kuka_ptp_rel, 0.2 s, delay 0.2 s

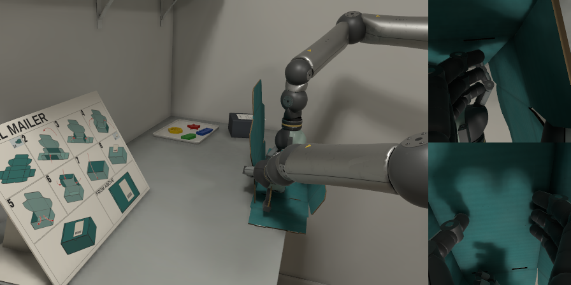R joints 93 26 -119 92 -64 5 -26, 521 -156 872, -5 0 -100, -100 -3 5, 76, tips 0 -48 145, 23 46 147, 0 46 146, -23 46 146. L joints 59 36 -89 89 -18 6 -47, 584 -41 896, 26 -83 -50, 96 19 20, 41, tips 0 32 145, 23 -26 147, 0 -26 147, -23 -26 146. Torso joints 791. Base. Camera 494 920 1325, 23 -92 -33, -96 -26 7

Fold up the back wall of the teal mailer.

R: PTP_REL {A1 -0.08, A2 -0.16, A3 -0.05, A4 -0.47, A5 0.02, A6 0.23, A7 -0.26}
R: GRIP(83.8)
L: PTP_REL {A1 -0.74, A2 -0.82, A3 -0.29, A4 -1.82, A5 0.61, A6 0.85, A7 -0.93}
L: GRIP(24.2)
